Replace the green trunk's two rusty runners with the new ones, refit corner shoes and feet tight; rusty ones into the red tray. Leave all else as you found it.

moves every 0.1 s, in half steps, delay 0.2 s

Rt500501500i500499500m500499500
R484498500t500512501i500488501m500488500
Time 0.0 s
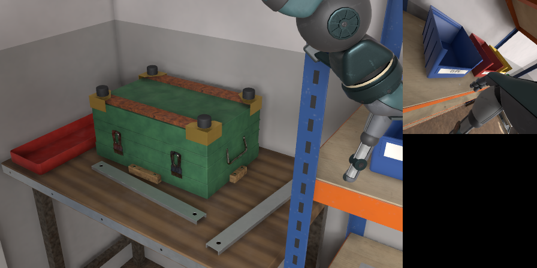C527 R563579369500600500600500503096t515488623i521606624m504606625e459481363

R457494498t500511501i500486501
R427490496t500514501i500487500m500488500
R406488497t500512500i500488500m500488500
R397486502t500512500i500488500m500488500
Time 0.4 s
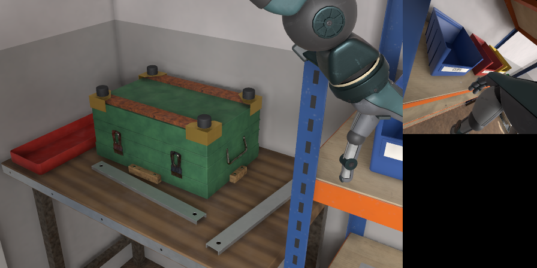C527 R555578369500600500600500503078t515500624i521591625m504594625e453476363

R394486511t500512500i500488500m500488500
R395486522502496501500t500504500i500495500m500494500
R399488536500490503500t500503500i500496500m500495500
R408488553499486502500t500503500m500496500
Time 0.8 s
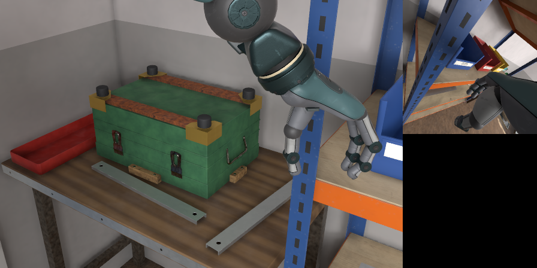C527 R533575371501600500600499504051t515513625i521578625m504580625e436468363

R415488567500482503500
R424488577500480503500t500504500i500497500
R432488587502476501500t501513498i500491499m500495499
R440488593500474500500t500501500i500501500m500499500
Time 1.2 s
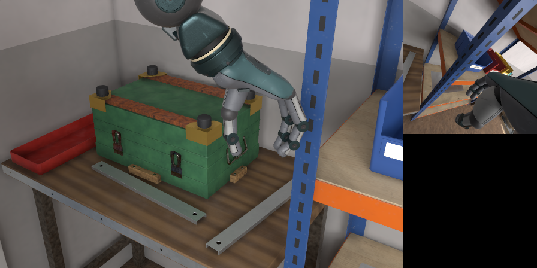C527 R515573383500600500599500515045t515516625i521576625m504577625e420464364

R443488593502472501500m500501500
R450490581500476503500
R463494563500482503500
R478496542502490501500
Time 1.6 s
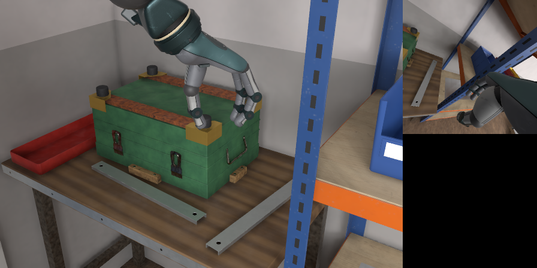C527 R504571399500600500594500533043t515518624i521576625m504576625e412463364

hold
R496500507500498500500
hold
R500500503
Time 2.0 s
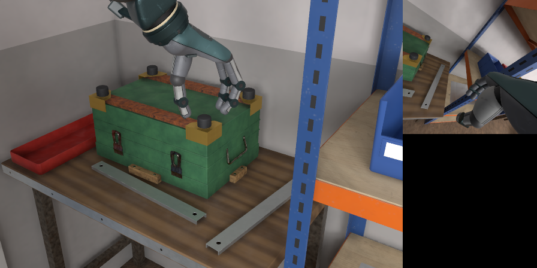C527 R501570404500600500593500537044t515518624i521576625m504576625e411463364

hold
hold
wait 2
Re504494501
Re510488503
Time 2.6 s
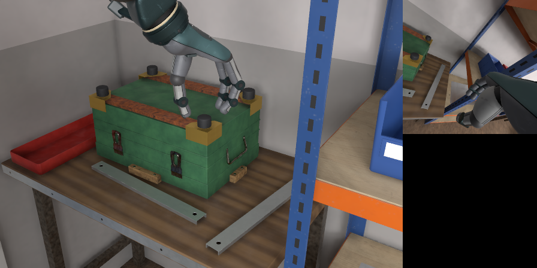C527 R501570404500600500593500538044t515518624i521576625m504576625e411463364

R500502500e516482506
Re519478508
Re524472509
Re522474508
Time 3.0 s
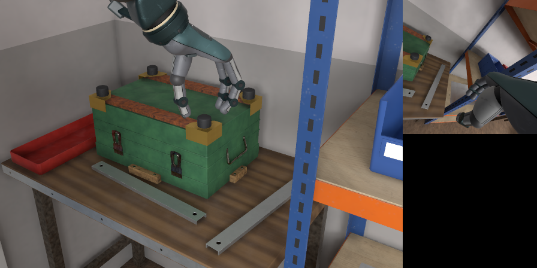C527 R501570404500600500593500538044t515518624i521576625m504576625e414460365

Re522472508
Re524472509
Re524472509
Re524472509
Re524472509
Re524472509
Re524472509
Re524472509
Re524472509
Re524472509
Re524472509
Re524472509
Re524472509
Re524472509
Re524472509
Re524472509
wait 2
R500498500
R500492500e500492500
R500478500e500478500
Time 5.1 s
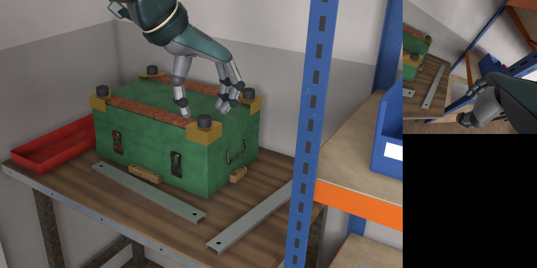C527 R501570404500600500593500538044t515518624i521576625m504576625e413461365

R500462500e500464500
R500450500e496456499
R500444500e493454496
R500450500e496456499
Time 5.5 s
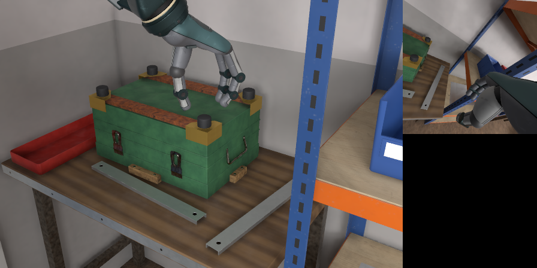C527 R501565404500600500593500538044t515518624i521576625m504576625e413454364

R500458500e500456500
R500462500e504458501
R500458500e500456500
R500456500e500456500
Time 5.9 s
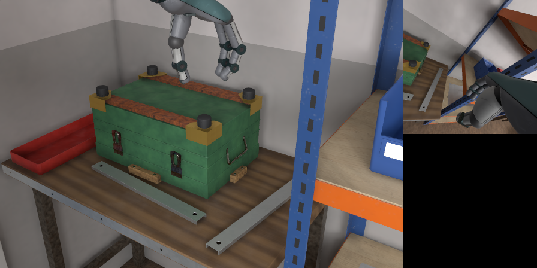C527 R501554404500600500593500538044t515518624i521576625m504576625e412445364

R500454500e500456500
R500456500e502456501
R500462500e504456501
R500474500e512460505
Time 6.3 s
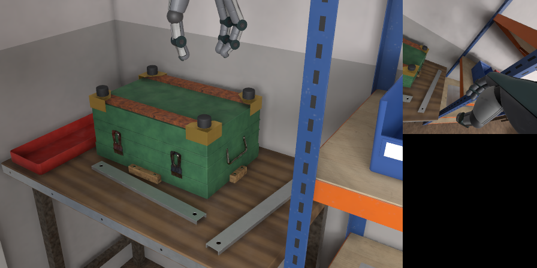C527 R501545404500600500593500538044t515518624i521576625m504576625e412436364

R500488500e507476504
hold
hold
R500496500
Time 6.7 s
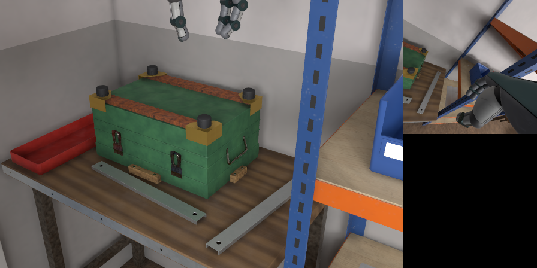C527 R501541404500600500593500538044t515518624i521576625m504576625e414431365

hold
hold
B500500505
R500500500 B500500513
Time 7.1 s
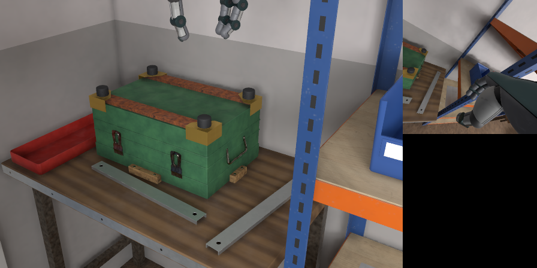C527 R501540404500600500593500538044t515518624i521576625m504576625e414431365

B500500525
B500500536
R499500502 B500500546
B500500554
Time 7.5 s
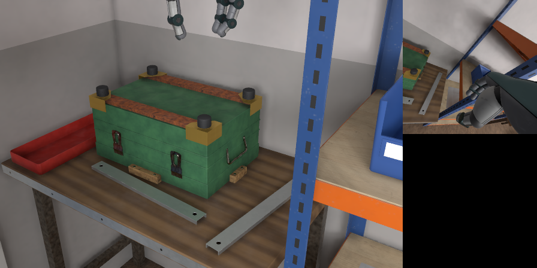C527 R498541409500600500591500542044t515518624i521576625m504576625e413431366

B500500562
B500500569
R499498502 B500500575
B500500579
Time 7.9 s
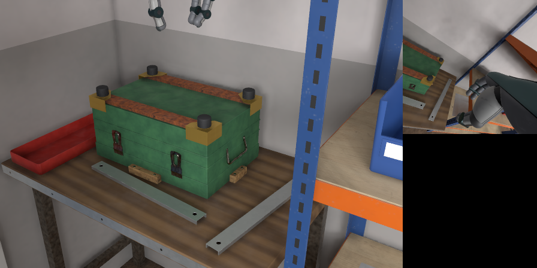C527 R488541426500600500583500556044t515518624i521576625m504576625e410431369

B500500582
R500500500500500500500 B500500583
B500500584
B500500582
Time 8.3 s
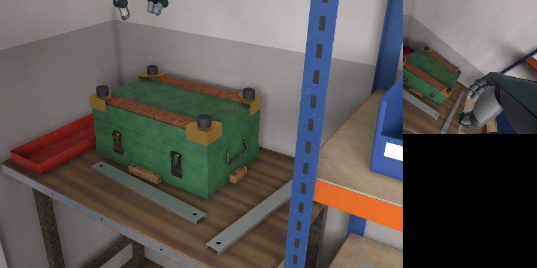C527 R469540445500600500567500574044t515518624i521576625m504576625e406431372

B500500579
B500500574
B500500568
B500500561
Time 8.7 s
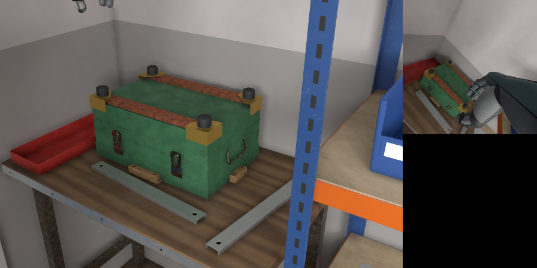C527 R445540460500600500548500588044t515518624i521576625m504576625e402431374

B500500553
B500500544
B500500534
R503500500 B500500524
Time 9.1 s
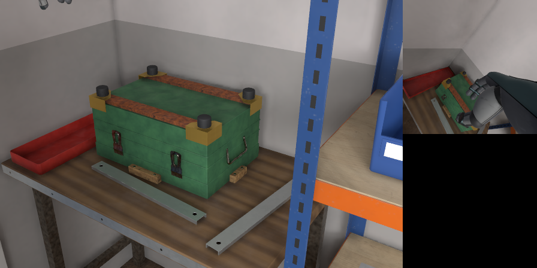C527 R426540467500600500533500594044t515518624i521576625m504576625e398431375

B500500513
B503500503
B513500497
B528500494
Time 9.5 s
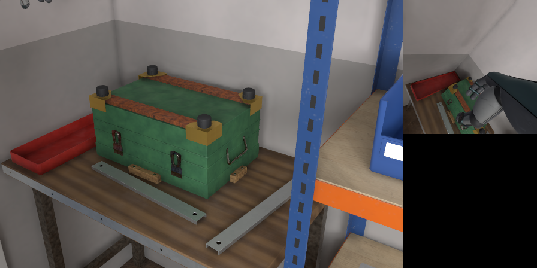C527 R420540468500600500527500596044t515518624i521576625m504576625e397431375

B543500491
B553499489
B559499488
B562499489
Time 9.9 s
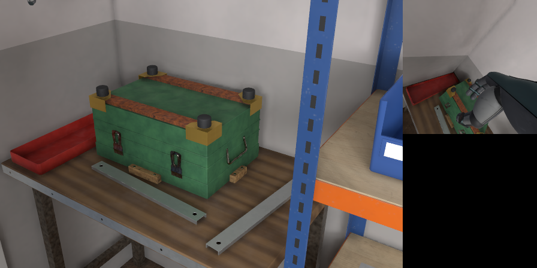C527 R422540481500600500529500596044t515518624i521576625m504576625e399431391

B561499490
B556499490
B546500492
B533500495
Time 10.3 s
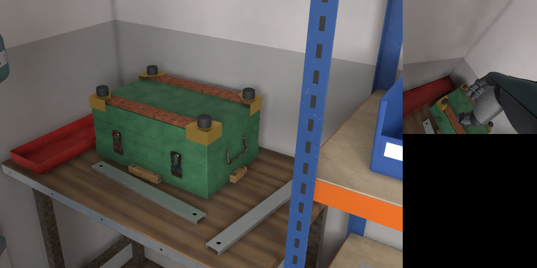C527 R428541505500600500532500595044t515518624i521576625m504576625e401431416

B518500496
hold
hold
hold
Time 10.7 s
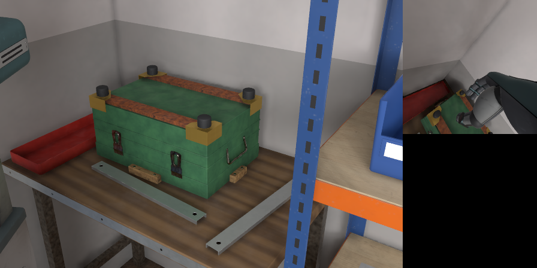C527 R431541517500600500533500594044t515518624i521576625m504576625e402431425

hold
hold
R503524503502506504500
R506552505503510505500
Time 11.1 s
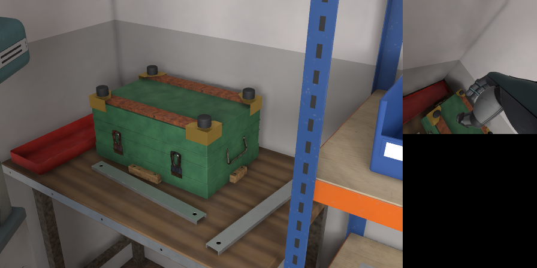C527 R431541516500600500533500594044t515518624i521576625m504576625e402431425

R510578513505516509500
R511594517507518511500
R511600515508520512500
R511602515508520512500
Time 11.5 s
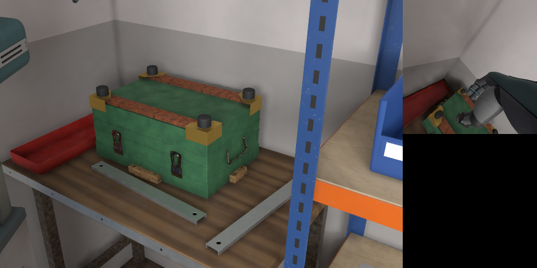C527 R432552518495600503541500591044t515518624i521576625m504576625e408433439

R511600515508520512500
R511600515508520512500
R511602515508520512500
R512602513509520511500
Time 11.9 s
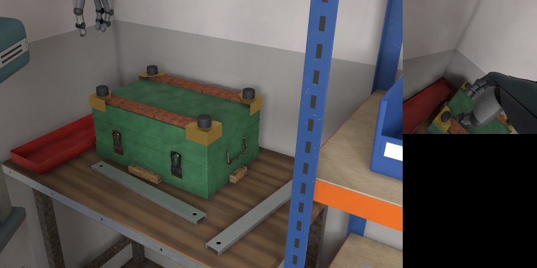C527 R434573522487599509554499584044t515518624i521576625m504577625e416443460

R512598513509520511500
R511590512509518511500
R506572508505512507500
R505550504502506504500
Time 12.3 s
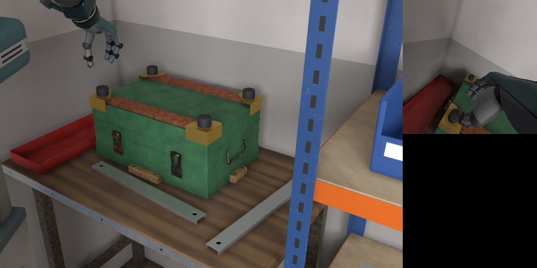C527 R436594525480597517566500575044t515518624i521576625m504577625e424460478

R503526500
hold
hold
hold
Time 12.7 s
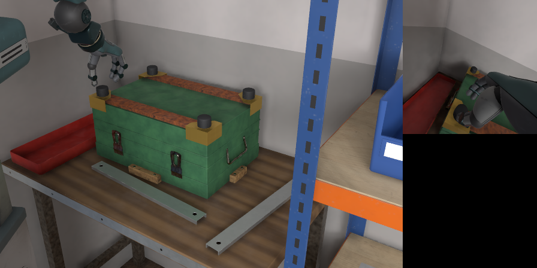C527 R436603526478596520569501573044t515518624i521576625m504577625e426466483

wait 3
R502516501
R504532501
R504536501500502500500
R503528500
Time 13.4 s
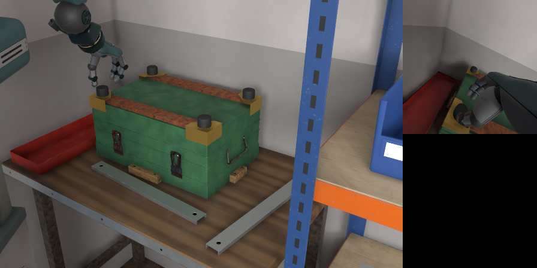C527 R437605526479596520569500573044t515518624i521576625m504577625e427469484

R503518500
R500506500501500498500t500503500
hold
R500500500t500502500i500495500m500495500
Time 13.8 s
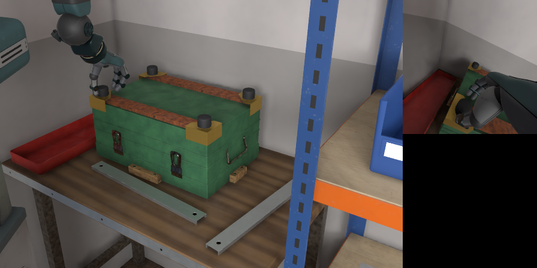C527 R437610526479596520569500572047t515515625i521576625m504577625e428473486

hold
Ri500495500m500495500
Ri500495500m500495500
Ri500495500m500495500
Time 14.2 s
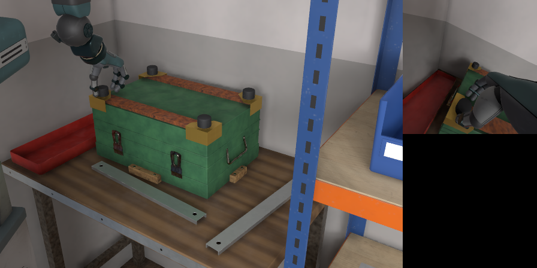C527 R437610526479596520569500572042t515515625i521572625m504572625e428473487

Ri500495500m500495500
Ri500495500m500495500
Ri500495500m500495500
Ri500495500m500495500
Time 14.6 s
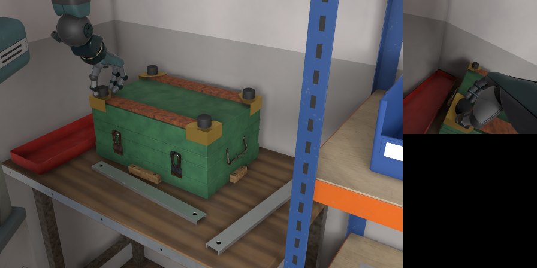C527 R437610526479596520569500572036t515515625i521566625m504566625e428473486

Ri500495500m500495500
Ri500495500m500495500
Ri500494500m500495500
Ri500494500m500499500
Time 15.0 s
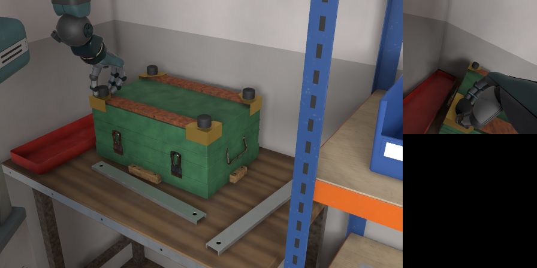C527 R437610526479596520569500572030t515515625i521560626m504560625e428473486

R500502500t501516498i500493497m500496498
Rt502530493i499486493m500493496
Rt503539488i498480489m500489494
R500500500498498499500i498480490
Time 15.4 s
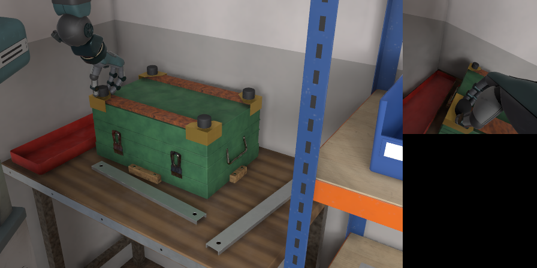C527 R437610526479596520569500572028t515516625i521557626m504559626e428473486

R502500504498490493500t503537488i496478490m501493498
R499498504496482486500
R498498506494476482500t504537488
R502502504493474481500t505536489i498476489
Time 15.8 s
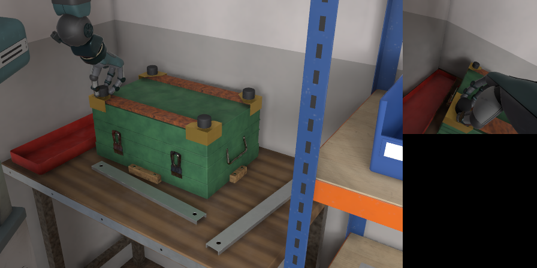C527 R437610526481597518566499575022t515519624i524557625m504554624e428473486

R502502501493474481500
R502502501493474481500
R500502503493474481500
R500502503494474479500t499536488
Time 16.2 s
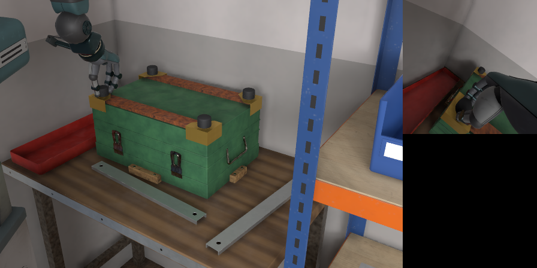C527 R436610526491599510550495586022t519519625i523558626m505554624e427472486

R499502502494472479500
R499504502494472479500t496535488i496476488m500496497
R497504503493472481500
R497504500493472481500t493535489i497475488m500497499
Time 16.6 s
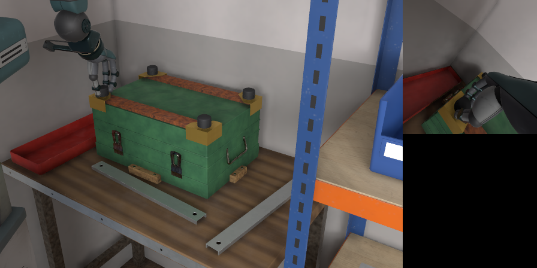C527 R437610526504600505533494594020t523520624i524558626m505552624e425471487

R499504502494472479500
R499504502494472479500t492533489m500497498
R499504502492472478500t490532489i500473487
R499506502492472478500
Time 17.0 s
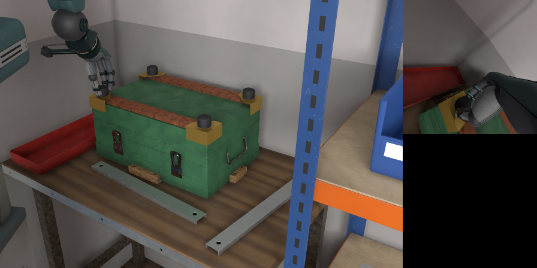C527 R436610526517599503514495599019t524522624i520560626m505552624e424471487

R500506500493474481500
R500506500494478482500t487531489
R500506500496484489500i500473488
Rt486531489
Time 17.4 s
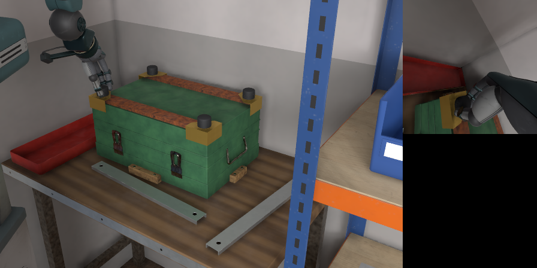C527 R436610526529596502496499600018t524523624i519560626m504552624e423471487

hold
Rt485531489i499474488
R502500501500500500500
Rt485531488
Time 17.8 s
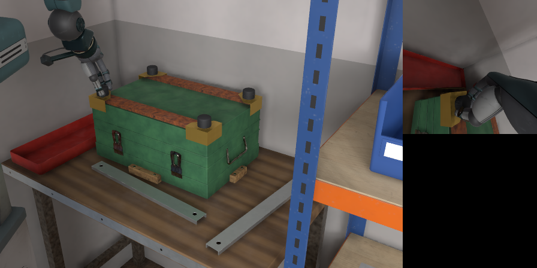C527 R436610526532595503492499600019t523523624i520561626m504553624e423471488

hold
Rt493531489i495476490m500497499
Rt504525492i494474488m500496498
Rt516520494i495474490m500491497
